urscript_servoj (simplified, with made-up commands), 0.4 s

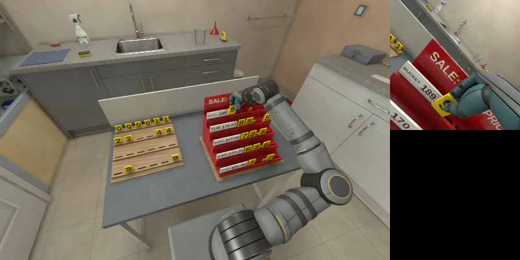R joints 89 84 116 101 -92 67 17, 517 -195 260, 21 0 -98, 98 0 21, 3, tips 13 30 105, 18 45 105, 4 45 105. Torso joints 504. Base. Head -17 46. Camera 17 135 698, 67 -20 -72, -28 -96 0
servoj([1.5475, 1.4667, 2.0289, 1.7702, -1.5992, 1.1708, 0.2883])
rq_move(247)
set_thumb([0.013, 0.030, 0.105])
set_index([0.018, 0.045, 0.105])
set_middle([0.004, 0.045, 0.105])
set_torso([0.504])
set_base([0.000, 0.000, 0.0000])
set_head([-0.2884, 0.7991])

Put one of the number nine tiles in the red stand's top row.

servoj([1.4791, 1.4647, 2.0089, 1.5482, -1.5589, 1.1639, 0.1168])
rq_move(255)
set_thumb([0.013, 0.036, 0.103])
set_index([0.018, 0.042, 0.104])
set_middle([0.004, 0.043, 0.104])
set_head([-0.2897, 0.7992])
